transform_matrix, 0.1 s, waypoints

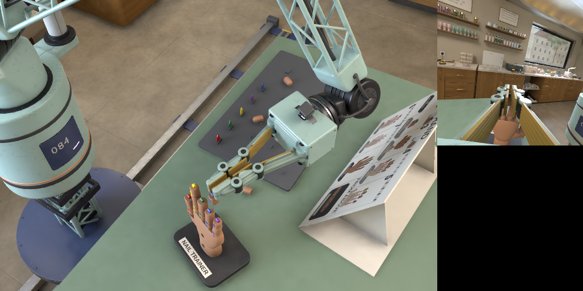R 678 -19 241, -37 -92 -11, -93 36 4, 7. Base. Camera 972 -414 968, -37 51 -78, 84 55 -5
matrix: -0.003 -0.930 -0.367 0.678 -0.118 0.365 -0.924 -0.019 0.993 0.041 -0.111 0.241; gripper: 0.007
base: 0.000 0.000 0.000

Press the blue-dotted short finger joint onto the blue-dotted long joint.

matrix: 0.003 -0.927 -0.375 0.678 0.004 0.375 -0.927 -0.034 1.000 0.001 0.005 0.239; gripper: 0.000
base: 0.000 -0.001 0.000
